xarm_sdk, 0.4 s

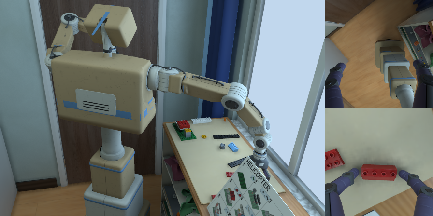R 52 -723 892, 0 0 -100, -11 -99 0, 77, tips 0 -47 146, 0 47 146. L 374 167 1182, 0 0 -100, 0 -100 0, 126, tips 0 75 146, 0 -74 147. Base. Camera -1139 -611 1857, 85 26 -46, 30 -95 3
right.set_servo_cartesian([52.4, -722.6, 892.4, 179.9, 0.1, -6.1])
right.set_gripper_position(517)
right.move_thumb(0.0, -46.8, 146.3)
right.move_index(0.0, 46.5, 146.4)
left.set_servo_cartesian([373.7, 166.5, 1181.5, -179.9, 0.1, 0.0])
left.set_gripper_position(850)
left.move_thumb(0.0, 74.6, 146.0)
left.move_index(0.0, -74.1, 146.5)
base.move(0.0, 0.0, 0.0)

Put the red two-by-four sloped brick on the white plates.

right.set_servo_cartesian([52.7, -722.5, 892.1, 180.0, 0.1, -6.1])
right.set_gripper_position(386)
right.move_thumb(0.0, -36.4, 136.2)
right.move_index(0.0, 35.9, 137.1)
left.set_servo_cartesian([373.6, 166.4, 1181.5, -179.9, 0.2, 0.0])
